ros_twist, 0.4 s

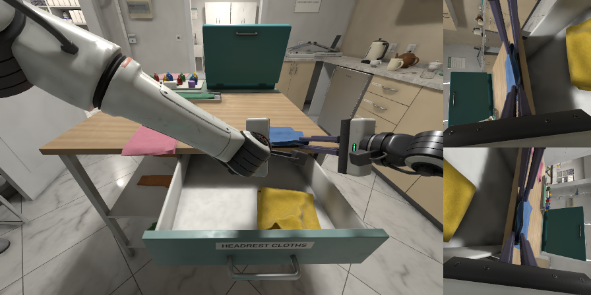R 592 -260 843, 82 38 -44, 47 0 88, 14. L 592 -136 845, 82 -37 -43, -47 0 -88, 5. Base. Head 0 34. Camera 159 0 1119, 83 0 -56, 0 -100 0

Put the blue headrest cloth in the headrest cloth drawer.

right_twist: {linear: {x: -0.001, y: -0.001, z: 0.088}, angular: {x: 0.00, y: 0.33, z: 0.00}}
right_gripper: {position: 0.007}
left_twist: {linear: {x: -0.005, y: 0.003, z: 0.084}, angular: {x: 0.00, y: 0.33, z: 0.01}}
left_gripper: {position: 0.000}
cmd_vel: {linear: {x: 0.000, y: 0.000}, angular: {z: 0.000}}
head: {pan: 0.00, tilt: 0.00}
